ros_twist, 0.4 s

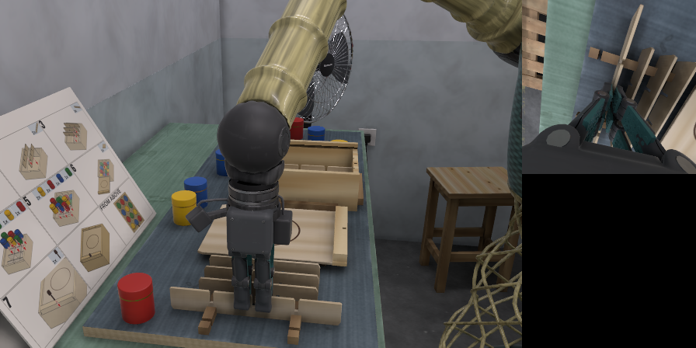R 780 263 53, 1 0 -100, -32 -95 0, 3. Base. Camera 857 827 469, -14 -91 -38, -99 16 -1

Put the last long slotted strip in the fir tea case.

twist: {linear: {x: -0.002, y: 0.001, z: 0.023}, angular: {x: 0.00, y: 0.00, z: 0.00}}
gripper: {position: 0.000}
cmd_vel: {linear: {x: 0.000, y: 0.000}, angular: {z: 0.000}}
